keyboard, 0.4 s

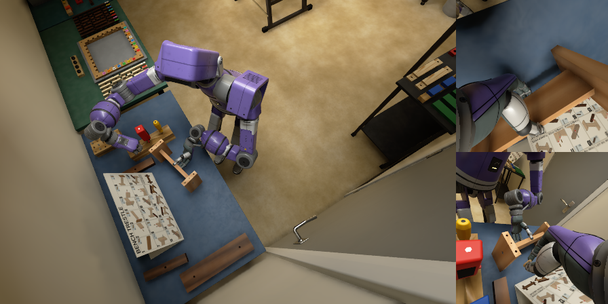R -516 1078 446, 0 100 0, 97 0 -23, 0, tips 15 38 124, 16 56 125, 7 45 65, -10 42 58. L -351 1220 402, -70 1 -72, -1 -100 0, 63, tips 15 -9 124, 21 -87 125, 4 -88 126, -13 -88 122. Base. Camera 2111, -6 93 36, 100 6 0

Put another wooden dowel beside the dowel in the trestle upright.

R> d82 r17 s41 q10 L> x15
